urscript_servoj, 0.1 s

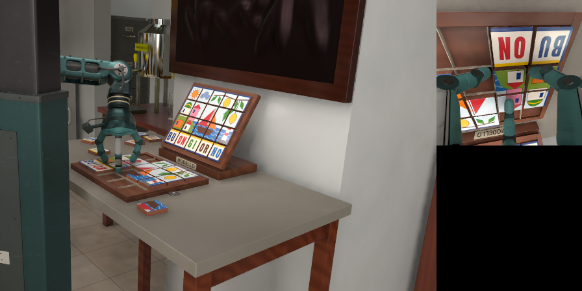R joints 58 -23 109 -30 -90 -81, 137 -148 836, 17 6 -98, 90 39 18, 69, tips 0 -43 152, 38 22 152, -37 21 153. Torso joints 822. Base. Camera -957 -653 1195, 95 19 -24, 21 -97 6
servoj([1.0201, -0.4047, 1.9078, -0.5149, -1.5704, -1.4092])
rq_move(135)
set_thumb([0.000, -0.043, 0.152])
set_index([0.038, 0.022, 0.152])
set_middle([-0.037, 0.021, 0.153])
set_torso([0.822])
set_base([0.000, 0.000, 0.0000])

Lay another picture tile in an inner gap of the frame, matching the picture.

servoj([1.0240, -0.4113, 1.9502, -0.5155, -1.6037, -1.4297])
rq_move(131)
set_thumb([0.000, -0.047, 0.153])
set_index([0.037, 0.021, 0.152])
set_middle([-0.037, 0.022, 0.153])
